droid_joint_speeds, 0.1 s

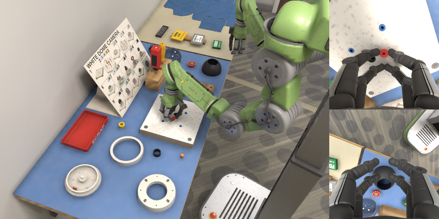R joints 31 -12 44 85 109 160 -51, 404 -387 130, 0 1 -100, -64 77 1, 17, tips 18 -17 147, 18 17 146, -18 16 146, -18 -16 146. L joints -10 -16 47 71 46 -127 -55, 453 130 52, 1 -2 -100, 34 94 -1, 14, tips 18 14 146, 18 -16 146, -18 -5 146, -18 8 146. Torso joints 828. Base. Camera -27 900 1042, 38 -57 -72, -82 -57 2

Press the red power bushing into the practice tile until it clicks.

[0.00, 0.00, 0.00, 0.00, 0.00, 0.00, 0.00, 0.86, 0.000, 0.000, 0.000, 0.000, 0.000, 0.000, 0.000, 0.000, 0.000, 0.000, 0.000, 0.000, 0.00, 0.00, 0.00, 0.00, 0.00, 0.00, 0.00, 0.88, 0.000, 0.000, 0.000, 0.000, -0.020, 0.000, 0.000, -0.020, 0.000, 0.000, 0.021, 0.000, 0.000, 0.000, 0.000, 0.00]
